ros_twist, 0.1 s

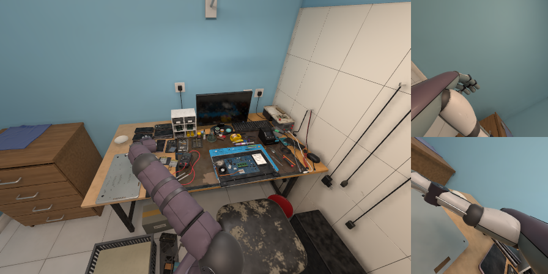R 839 -498 45, 31 -19 -93, 87 -35 36, 82, tips 141 12 41, 21 109 141, 4 110 141, -16 142 126, -36 127 107. L 580 326 295, 95 -30 4, -30 -95 5, 114, tips 15 24 137, 21 -109 141, 4 -109 140, -13 -110 136, -28 -111 118. Camera 24 -71 804, 45 -64 -62, -82 -58 0

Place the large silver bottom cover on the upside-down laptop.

right_twist: {linear: {x: -0.015, y: 0.002, z: -0.089}, angular: {x: 0.00, y: 0.00, z: 0.00}}
right_gripper: {position: 0.082}
right_thumb: {thumb_x: 0.000, thumb_y: 0.000, thumb_z: 0.000}
right_index: {index_x: 0.000, index_y: 0.000, index_z: 0.000}
right_middle: {middle_x: 0.000, middle_y: 0.000, middle_z: 0.000}
right_ring: {ring_x: 0.000, ring_y: 0.000, ring_z: 0.000}
right_little: {little_x: 0.000, little_y: 0.000, little_z: 0.000}
left_twist: {linear: {x: 0.000, y: 0.000, z: 0.000}, angular: {x: 0.00, y: 0.00, z: 0.00}}
left_gripper: {position: 0.114}
left_thumb: {thumb_x: 0.000, thumb_y: 0.000, thumb_z: 0.000}
left_index: {index_x: 0.000, index_y: 0.000, index_z: 0.000}
left_middle: {middle_x: 0.000, middle_y: 0.000, middle_z: 0.000}
left_ring: {ring_x: 0.000, ring_y: 0.000, ring_z: 0.000}
left_little: {little_x: 0.000, little_y: 0.000, little_z: 0.000}
